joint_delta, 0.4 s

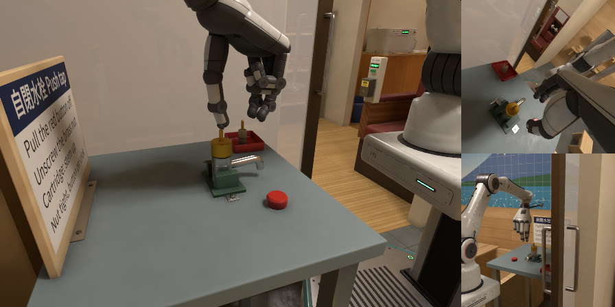R joints -11 31 77 -63 137 111, 559 32 164, 0 0 -100, -88 -47 0, 60, tips 21 26 176, 34 107 178, 9 107 178, -14 57 94, -30 55 84. Torso joints 439. Base. Camera 671 504 297, -18 -90 -40, -98 20 -1

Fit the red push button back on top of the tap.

R410446632573370572499t500500501i500500500m500499500r500500500l500500500 B500500500
